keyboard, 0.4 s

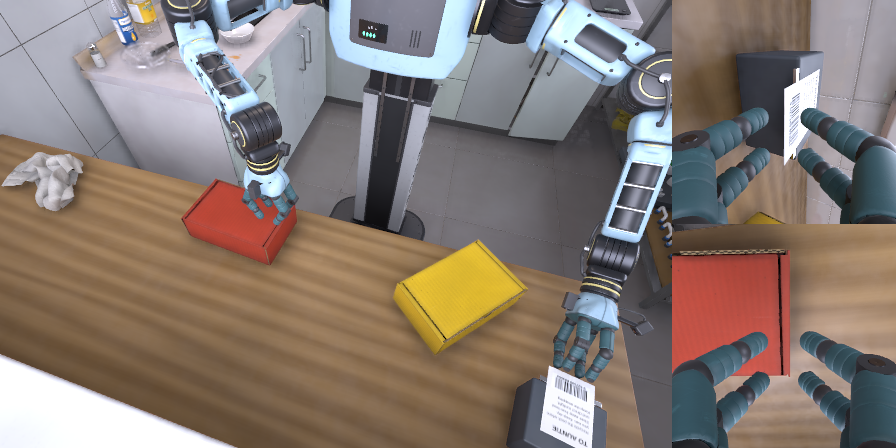R -131 594 499, 0 100 0, 92 0 -39, 23, tips 19 -20 131, 19 20 131, -19 20 131, -19 -20 131. L 432 649 187, -43 42 -80, -20 -91 -37, 23, tips 19 20 131, 19 -20 130, -19 -19 131, -19 19 130. Base. Camera 730, 1 79 62, 100 -1 0

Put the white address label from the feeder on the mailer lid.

L> a2 f1 s5 thumb 0 3 0 index 0 -3 1 middle 0 -1 1 ring 0 3 1
